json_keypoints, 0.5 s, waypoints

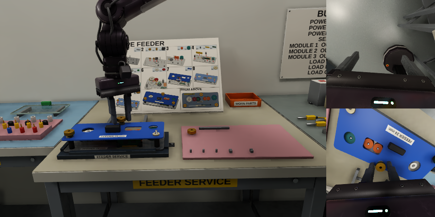R 510 -131 69, 0 0 -100, 32 95 0, 32. L 486 356 158, 0 0 -100, 0 -100 0, 110. Base. Camera -14 278 307, 63 -71 -31, -76 -65 -4
{"right": {"points": [510.2, -131.0, 189.3, 501.9, -155.8, 69.4, 518.5, -107.0, 69.3]}, "left": {"points": [486.3, 355.8, 277.9, 486.1, 290.6, 158.0, 486.0, 420.6, 157.7]}, "base": [0.0, 0.0, 0.000]}

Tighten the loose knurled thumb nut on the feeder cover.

{"right": {"points": [509.9, -131.6, 189.6, 527.2, -150.6, 69.6, 493.2, -111.9, 69.6]}, "left": {"points": [486.2, 355.8, 277.8, 485.9, 290.3, 158.1, 485.9, 420.3, 157.5]}, "base": [-0.1, 0.4, 0.000]}
